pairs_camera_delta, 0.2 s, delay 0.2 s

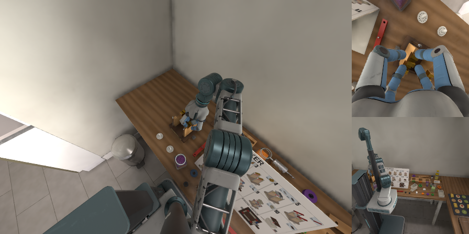R 79 34 673, -19 60 78, -40 -77 49, 36, tips 0 -26 156, 28 0 157, 0 29 158, -27 0 157. Base. Head 141 60. Camera 759, 0 -50 -87

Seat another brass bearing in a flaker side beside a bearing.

position x=-3 y=-4 z=-2 rotation rx=+2.8 ry=+2.6 rz=-2.1 grip=-26 thumb thumb_x=+0 thumb_y=+13 thumb_z=+1 index index_x=-15 index_y=+0 index_z=+0 middle middle_x=+0 middle_y=-16 middle_z=+0 ring ring_x=+14 ring_y=+0 ring_z=+1 | head pan=-0.1 tilt=+0.0
